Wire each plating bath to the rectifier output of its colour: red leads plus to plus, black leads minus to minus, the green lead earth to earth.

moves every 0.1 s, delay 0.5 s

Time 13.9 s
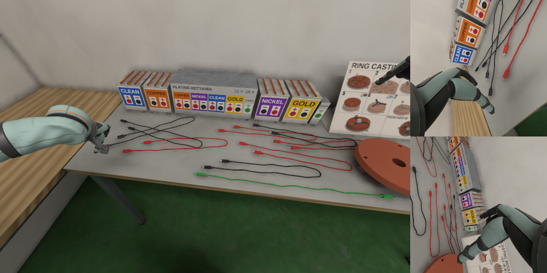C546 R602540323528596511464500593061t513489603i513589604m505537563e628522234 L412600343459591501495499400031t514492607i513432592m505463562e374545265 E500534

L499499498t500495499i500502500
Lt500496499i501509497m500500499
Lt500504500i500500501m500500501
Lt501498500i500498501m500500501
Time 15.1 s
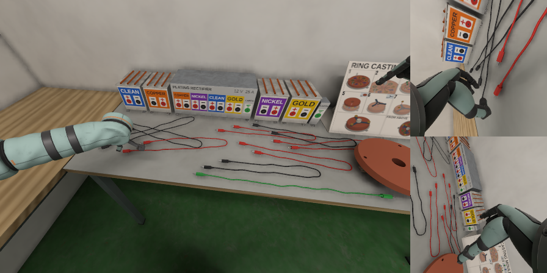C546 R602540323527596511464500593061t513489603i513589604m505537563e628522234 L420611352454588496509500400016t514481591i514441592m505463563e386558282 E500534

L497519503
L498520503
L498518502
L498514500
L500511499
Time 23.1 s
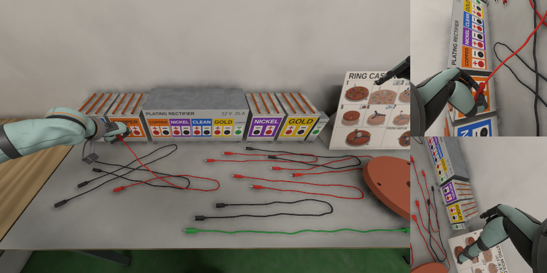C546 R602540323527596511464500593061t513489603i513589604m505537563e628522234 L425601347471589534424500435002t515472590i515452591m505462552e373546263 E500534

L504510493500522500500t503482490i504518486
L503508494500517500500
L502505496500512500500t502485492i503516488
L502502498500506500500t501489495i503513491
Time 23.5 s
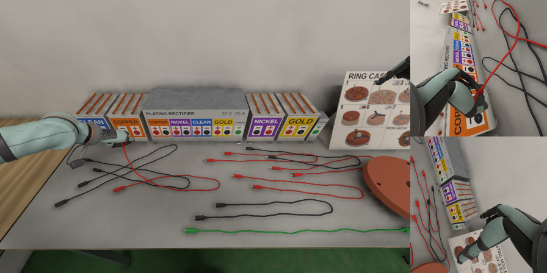C546 R602540323527596511464500593061t513489603i513589604m505537563e628522234 L427605345484590541407500463002t514471590i516452591m505462552e372546262 E500534

L501500498
hold
hold
L500499509498500500500
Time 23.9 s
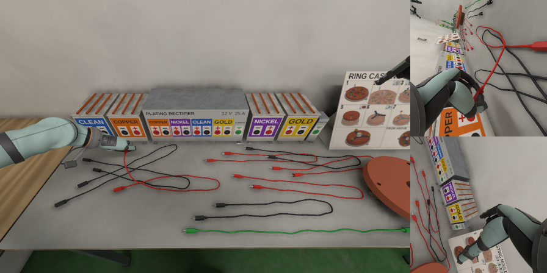C546 R602540323527596511464500593061t513489603i513589604m505537563e628522234 L429611343498590544400500494001t514471590i515452591m505462552e372552263 E500534

L500501520497499500500
L499502525496498500500t502487494i503514490
L499502525496498500500t502484492i504516488
L500501520497498500500t503482490i505518486
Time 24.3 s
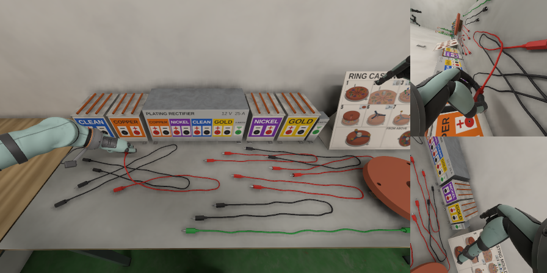C546 R602540323527596511464500593061t513489603i513589604m505537563e628522234 L430611342500590544400500500002t513472590i515452591m505462552e373553263 E500534

L500500513t503479488i505520483
L500499509t503480488
L500498508500500500500t502484492i504517487m500499499
L500498507t501488495i503514491
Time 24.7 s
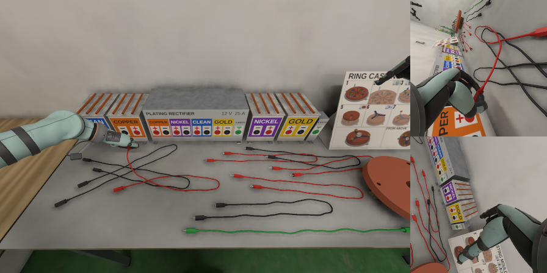C546 R602540323527596511464500593061t513489603i513589604m505537563e628522234 L429612350500592539400500499002t514472590i515452591m505462552e377556270 E500534

L500499507t501489495i503513491
L500499507m500500501
L500498506
L500498503
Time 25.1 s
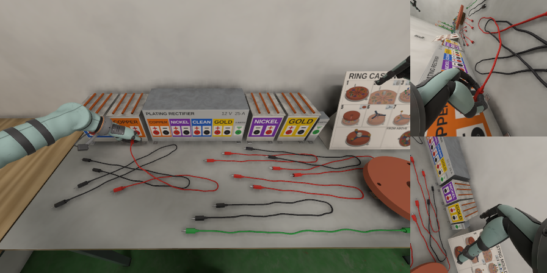C546 R602540323527596511464500593061t513489603i513589604m505537563e628522234 L429613357499593537400500497001t514471590i515452591m505462552e381559276 E500534

hold
Lt502486493i503515489
Lt503483491i504517486
L499498501t504478487i505521482
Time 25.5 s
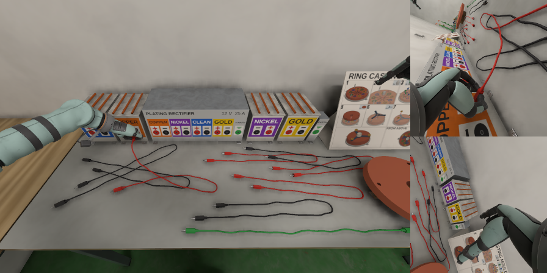C546 R602540323527596511464500593061t513489603i513589604m505537563e628522234 L430614361499593536400500497002t514472590i515452591m505461551e384560278 E500534

L499498502t505474482i506524477
L499497504t505472479i506525474
L498498506
L498498507t505473480
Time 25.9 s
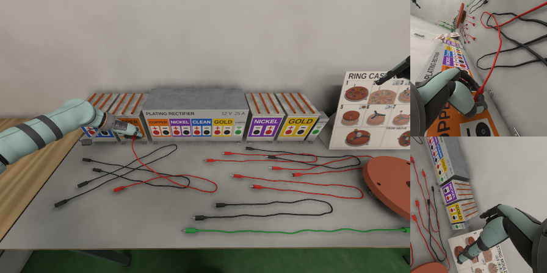C546 R602540323527596511464500593061t513489603i513589604m505537563e628522234 L430614362499593536400500497002t513472590i516452591m505462552e385560279 E500534

L499498507
L499498508
L498499508e507498507
L498499508t503474480i506527476
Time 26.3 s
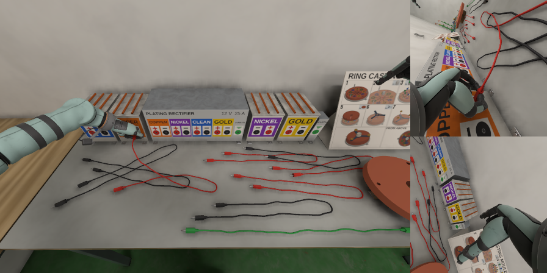C546 R602540323527596511464500593061t513489603i513589604m505537563e628522235 L430614363499593536400500497001t514471590i516452591m505462552e385561280 E500534

L499498508
L499498506500499500500
hold
hold
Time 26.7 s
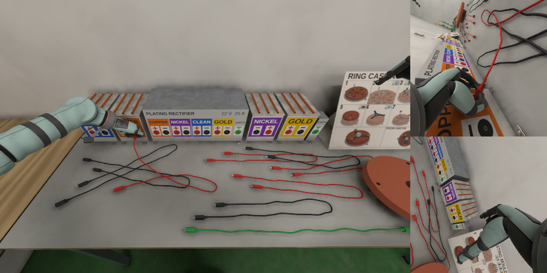C546 R602540323527596511464500593061t513489603i513589604m505537563e628522235 L430614365499593536400500498000t516469589i516451592m505462552e387562282 E500534

L500497501t501481487i504523483
L500497498t500493496i501509495
Lt500501500i500501500
Li500499500
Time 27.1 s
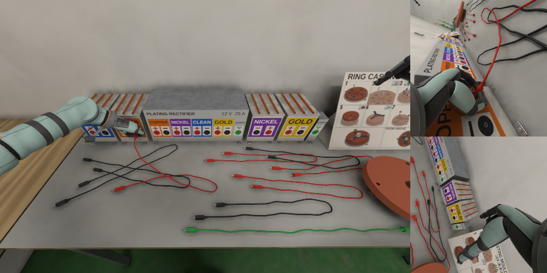C546 R602540323527596511464500593061t513489603i513589604m505537563e628522235 L429614366499593536400500498000t517468588i516451592m505462552e389561284 E500534

Lt500501500i500498500
Lt500501499i500498499
Lt500503500i500497499
hold
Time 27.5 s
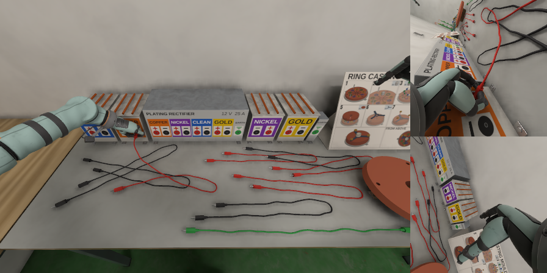C546 R602540323527596510464500593061t513489603i513589604m505537563e628522235 L429614365499593536400500497000t517469588i515450592m505462552e388561282 E500534

L500497498t500502500
L500489493t499501501m500501504
L500480487500499500500t498502501m500501505
L500475479500494500500t498502502m500502506
L500476473501488500500i499500500m500501506
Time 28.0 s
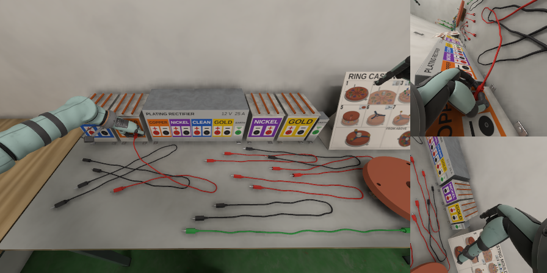C546 R602540323527596511464500593061t513489603i513589604m505537563e628522234 L429614365499593536400500497005t517472588i515447592m505462552e388560282 E500534

L500484472501481500500t499501501
L500493474501475500500m500500503
L500497475501473500500
L501498476501472500500
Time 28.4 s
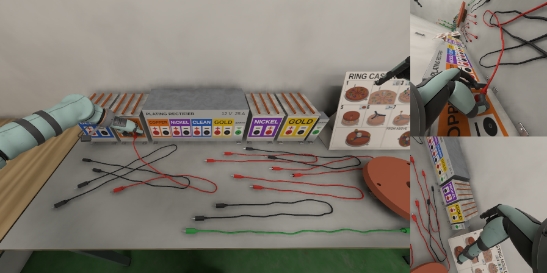C546 R602540323527596511464500593061t513489603i513589604m505537563e628522234 L429608362498593536400500495007t516474589i515446591m505463556e382555277 E500534

L501499476501472501500
L501499476501472501500
L500500477501472501500
L500501478501471501500
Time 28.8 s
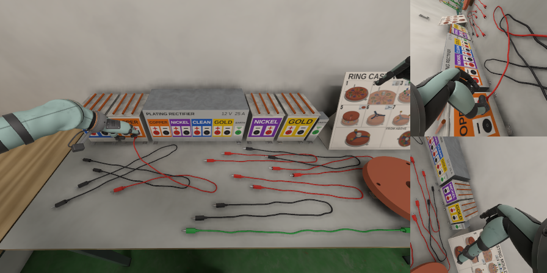C546 R602540323527596511464500593061t513489603i513589604m505537563e628522234 L429603352487592536405499468008t515475590i515446591m505464561e376547269 E500534

L500501478501471501500
L500501478502472501500
L500502477501472502500
L500504477500471502500
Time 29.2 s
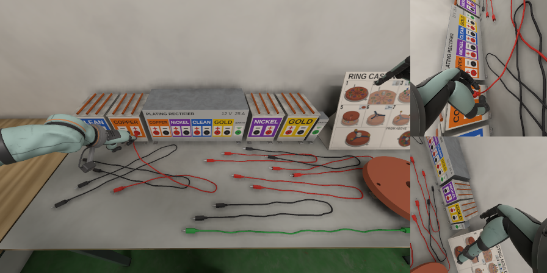C546 R602540323527596510464500593061t513489603i513589604m505537563e628522234 L429603341472591529427499432008t515476591i515445592m505464562e373543263 E500534

L500505477500471502500e515507524
L500506476499472502500
L500508477499472502500
L500510479499474502500
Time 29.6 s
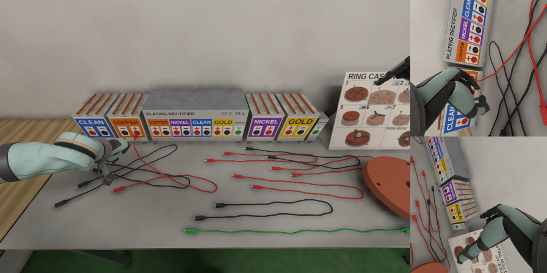C546 R602540323527596511464500593061t513489603i513589604m505537563e628522234 L428604331461590517462501407008t515476591i515445592m505464562e374545266 E500534

L499513485499481501500
L499514491499489501500
L499509495499495501500
L500502497499498500500
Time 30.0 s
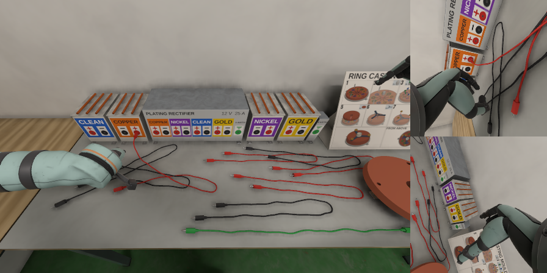C546 R602540323528596510464500593061t513489603i513589604m505537563e628522234 L428606320455589499504501400008t515476591i515445592m505464562e379548274 E500534

L500499498
hold
hold
L498508499t499504500i499496500
